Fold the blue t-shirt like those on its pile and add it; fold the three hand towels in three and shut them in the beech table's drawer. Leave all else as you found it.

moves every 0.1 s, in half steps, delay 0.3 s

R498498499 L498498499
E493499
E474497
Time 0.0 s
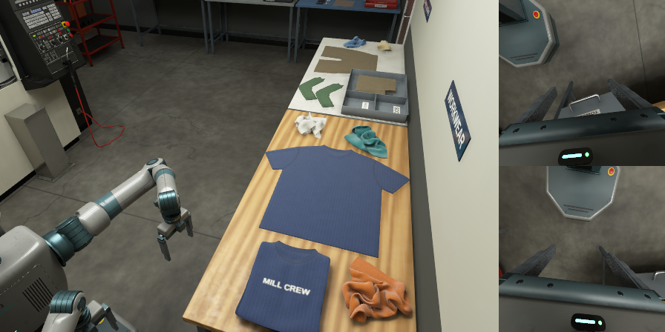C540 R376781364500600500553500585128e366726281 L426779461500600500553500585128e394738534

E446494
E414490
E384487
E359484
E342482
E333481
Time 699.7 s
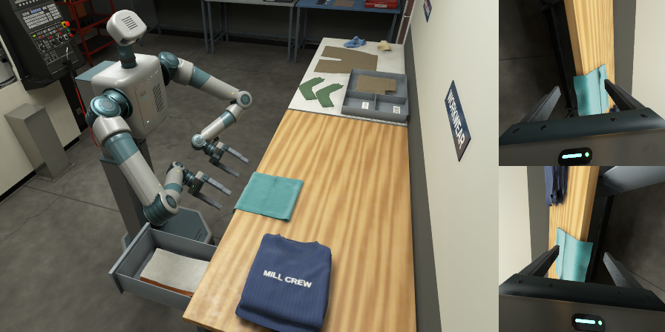C540 R470776523585544471458590514111e417722461 L490776580585544471542410486111e487717657

Re485510499 Le489512512
L498500501499500498500
hold
hold
hold
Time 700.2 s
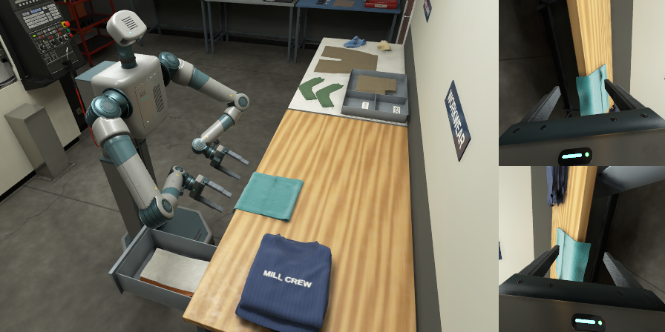C540 R471779522587541471461591513111e412726461 L491779580587541471539409487111e483722660

R500498500e493504498 L502500499
R504500499500500500503e487506498 L504502499500500500503e494504513
R508502497 L509504497e489508518
R513504495500500500504 L513504495e487508519
R518506492 L521506493
R526506489 L524508490498502501503
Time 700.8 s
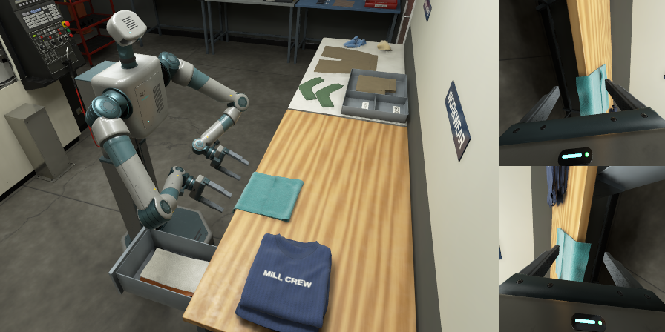C540 R472779522587541471461591513114e410727461 L491779580587541471539409487114e482722661

R530508488 L530508488
R532506487502500499503 L532506487
R532504487 L532502487
R533500487 L534500488
R538498487500500500500 L538498487
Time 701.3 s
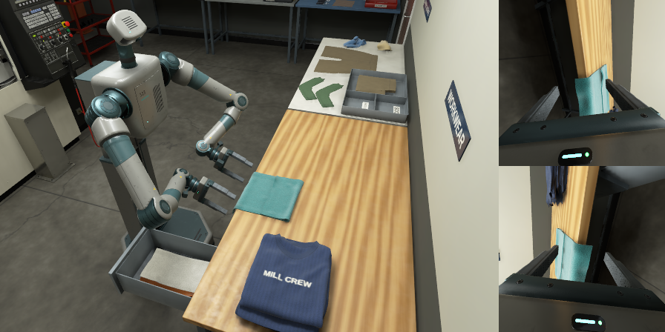C540 R477781520587541471461591513118e410726460 L496781578587541471539409487117e481723663

R542498486e520482497 L542498486e516480492
R544498485 L544498485e518480490
R542496486 L542496486e518480490
R534496488 L534496488
R525494492500500500495 L525494492500500500496
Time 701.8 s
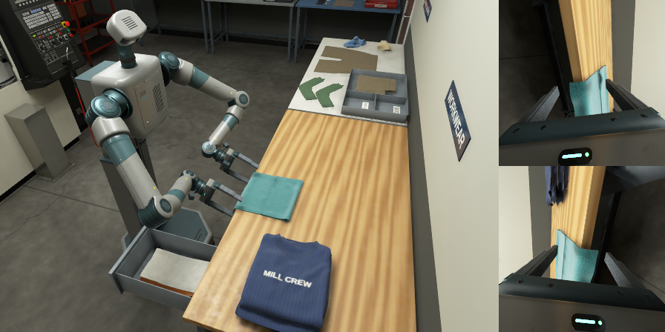C540 R485781517587541471462591513118e412724459 L505782575586541470539409487117e483720663

R513490495 L511492496
R504488499500500500492 L504488499500500500495
R496486501 L498486501
R494486502500500500495 L494484502500500500495
R492488503 L492486503
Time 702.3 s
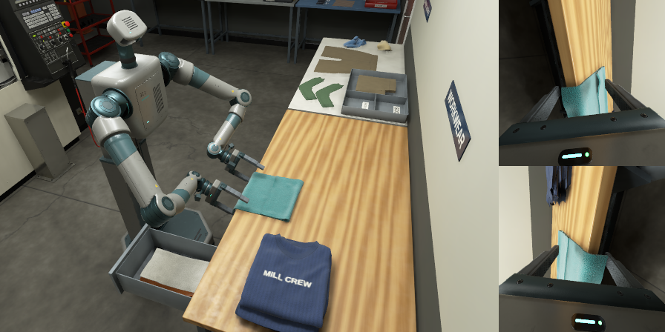C540 R491781515587541471462591513109e415721459 L511781573586541470539409487109e485717662

R491490503500500500494 L492490503500500500494
R487494505 L489494504
R485496505500500500494 L485496505499500498494
R481498506 L481498506
R481498506499500498494 L479498507500500500494
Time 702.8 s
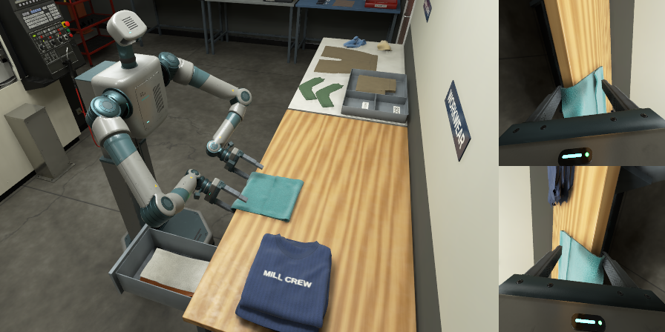C540 R490778516586541471461591513098e415720458 L510779573586541470539409487098e486716662

R479496507 L481496506
R483496506499500498490 L481496506500500500490
R485496505500500500500 L485496505
R489496504500500500490e504496501 L487496505500500500490
R491494503 L491494503
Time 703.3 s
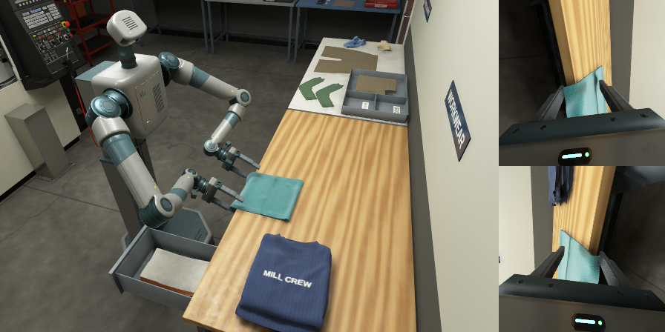C540 R486778517587540471462591513076e413722458 L506778574586541470539409487076e485718663

R492494503500500500490 L492494503500500500490
R494494502 L494494502
R494494502500500500490 L494496502499500498490
R494494502 L494496502e504496494
R492496503500500500491 L492496503500500500491e504496494
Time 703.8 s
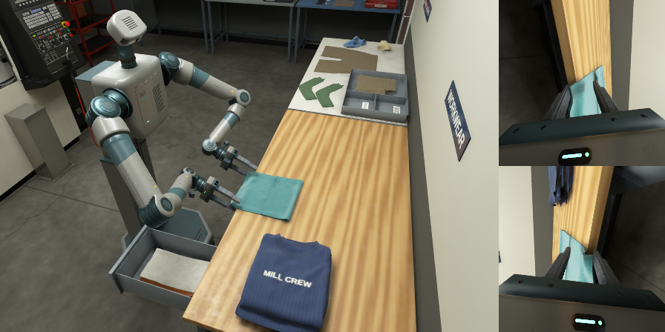C540 R485777517587541471462591513056e414722458 L504778575586541470539409487056e484718664

hold
R494498500500500500490 L494496502502500499490
R494496500 L494498502
R492496503500500500491 L492498503500500500491
R492500503 L492500503
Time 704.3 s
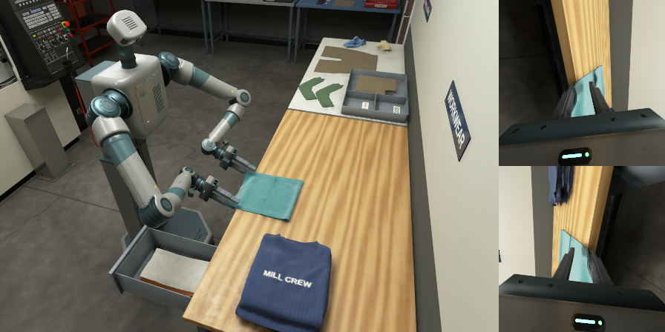C540 R484777518587541471461591513027e413722458 L503777575586541470539409487027e485718663

R494504502500500500494 L492502503500500500494
R494506502 L494506502
R494506502 L494506502
R494506502 L496506501
R496504501499500498497
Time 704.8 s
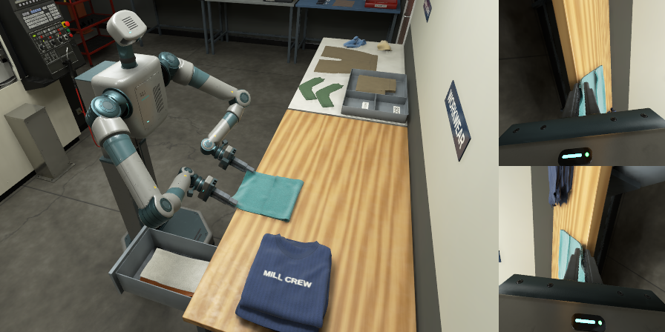C540 R483777518587541471461591513012e413722458 L502777576586541470539409487012e484718663

R498502501499500498507
L498500501500500500503
R498498501
R498498501500500500495 L498498501500500500486
hold
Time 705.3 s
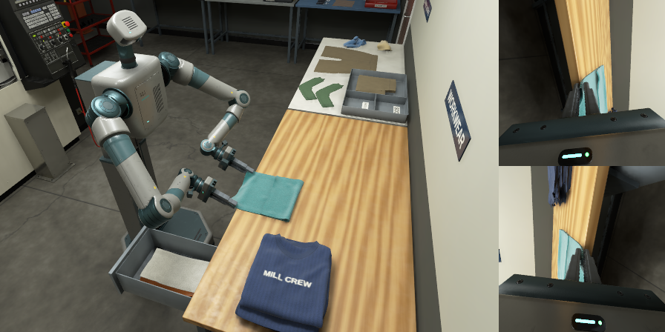C540 R482778518587540471462592513009e412723459 L502779576586541470538409487014e484719663

hold
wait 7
R500494500501500502500 L500494500501500502500
R502488499502500506500 L502488499499500504500
R506478498505500509500 L505478496501500510500
R509470497507500515500 L509470497503500514500
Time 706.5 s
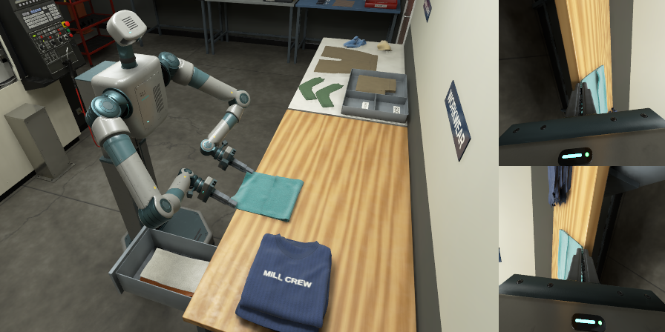C540 R482778518587540471462591513004e412723459 L502778576586541470539409487003e484719663

R515460495510500518500 L515460495505500520500
R517456494512500523500e522444471 L517456494505500526500
R517458494513500525500 L519456494505500528500
R516462492513498527500 L517460494504500530500e531434511
R517466494513498527500 L516466492504500530500
